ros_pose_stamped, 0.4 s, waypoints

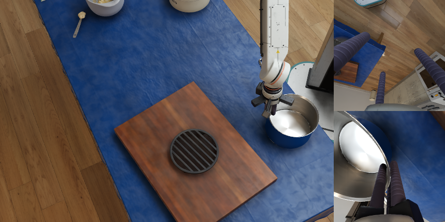R 561 -312 68, 2 10 -99, 73 -68 -5, 13. L 549 172 362, 1 0 -100, 0 100 0, 116. Camera 1387 -354 1431, -45 -21 -87, -33 94 -5
right_pose: {position: {x: 0.5611, y: -0.3117, z: 0.0679}, orientation: {x: -0.917, y: -0.395, z: -0.029, w: 0.041}}
right_gripper: {position: 0.0129}
left_pose: {position: {x: 0.5485, y: 0.1716, z: 0.3622}, orientation: {x: 0.000, y: 1.000, z: 0.000, w: 0.003}}
left_gripper: {position: 0.1160}

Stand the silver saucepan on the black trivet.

right_pose: {position: {x: 0.5603, y: -0.3121, z: 0.0990}, orientation: {x: -0.917, y: -0.395, z: -0.032, w: 0.043}}
right_gripper: {position: 0.0004}
left_pose: {position: {x: 0.5483, y: 0.1714, z: 0.3623}, orientation: {x: 0.001, y: 1.000, z: 0.000, w: 0.003}}
